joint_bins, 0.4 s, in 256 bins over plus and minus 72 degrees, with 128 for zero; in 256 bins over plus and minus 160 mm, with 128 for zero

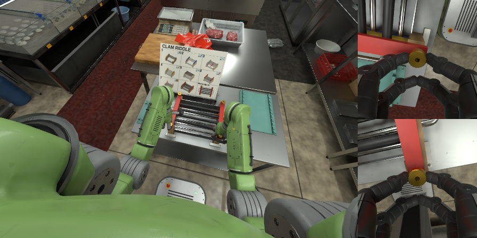R joints -10 -40 79 69 126 139 -123, 407 -141 122, 0 -1 -100, -17 -98 1, 18, tips 19 -17 146, 18 17 146, -18 6 142, -18 -4 141. L joints -6 -30 69 73 121 147 136, 424 161 123, 0 0 -100, -99 -17 0, 18, tips 19 17 146, 18 -18 146, -18 -5 141, -18 5 141. Torso joints 769. Base. Head 13 60. Camera 97 15 791, 49 11 -87, 23 -97 0

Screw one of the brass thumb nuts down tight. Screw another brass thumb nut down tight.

125 140 115 134 119 139 192 6 128 126 130 128 131 130 128 131 129 128 125 130 128 128 138 114 135 119 63 7 128 130 130 128 125 130 128 126 130 128 130 130 128 128 128 128 128 128
